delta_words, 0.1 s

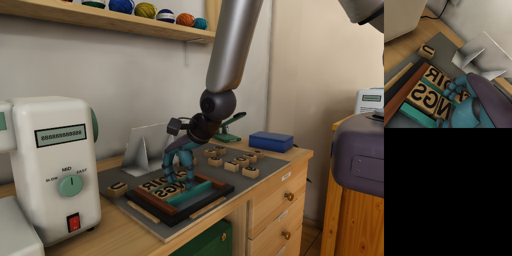R -35 254 565, 1 100 2, -71 0 70, 44, tips 14 17 124, 24 76 126, 6 76 126, -10 43 56, -22 42 51. Base. Camera 1062, 0 20 98, 100 1 0

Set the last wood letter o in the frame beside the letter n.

R open 1t500499500i500500500m500500500r500498504l501499504 B500500500
